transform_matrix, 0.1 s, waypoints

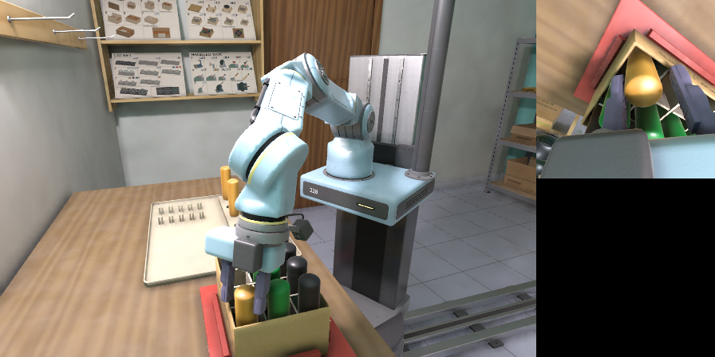R 747 269 124, 21 6 -98, 26 -97 0, 41. Camera 996 536 427, -68 -66 -33, -69 72 -2
matrix: 0.943 0.259 0.210 0.747 0.252 -0.966 0.059 0.269 0.218 -0.003 -0.976 0.124; gripper: 0.041

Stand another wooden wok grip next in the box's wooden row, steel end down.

matrix: 0.945 0.259 0.198 0.747 0.251 -0.966 0.065 0.272 0.208 -0.012 -0.978 0.151; gripper: 0.042
